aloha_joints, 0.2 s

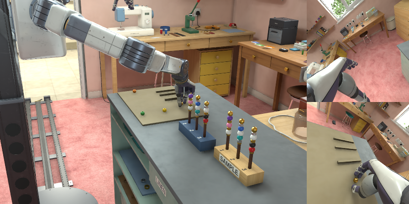R joints 65 43 -91 83 77 -33 -5, 604 -170 23, 0 0 -100, 70 71 0, 27, tips 14 26 124, 24 67 126, 7 68 126, -10 40 66, -21 39 60. L joints 80 73 -51 117 69 -96 52, 500 375 385, 0 0 -100, -96 -29 0, 96, tips 15 12 123, 21 -106 124, 4 -106 125, -13 -107 122, -28 -104 102. Torso joints 759. Base. Camera -22 -1452 591, 33 87 -37, 93 -36 0
[1.389, 1.281, -0.891, 2.040, 1.204, -1.682, 0.913, 1.00, 0.015, 0.012, 0.123, 0.021, -0.106, 0.124, 0.004, -0.106, 0.125, -0.013, -0.107, 0.122, -0.028, -0.104, 0.102, 1.141, 0.755, -1.585, 1.445, 1.347, -0.583, -0.094, 0.28, 0.014, 0.026, 0.124, 0.024, 0.067, 0.126, 0.007, 0.068, 0.126, -0.010, 0.040, 0.066, -0.021, 0.039, 0.060, 0.759, 0.000, 0.000, 0.000]

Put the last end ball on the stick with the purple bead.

[1.389, 1.280, -0.892, 2.039, 1.203, -1.682, 0.912, 1.00, 0.015, 0.012, 0.123, 0.021, -0.106, 0.124, 0.004, -0.106, 0.125, -0.013, -0.107, 0.122, -0.028, -0.104, 0.102, 1.139, 0.754, -1.585, 1.443, 1.348, -0.582, -0.096, 0.25, 0.015, 0.029, 0.124, 0.024, 0.064, 0.126, 0.007, 0.065, 0.126, -0.010, 0.040, 0.066, -0.022, 0.039, 0.059, 0.759, 0.000, 0.000, 0.000]
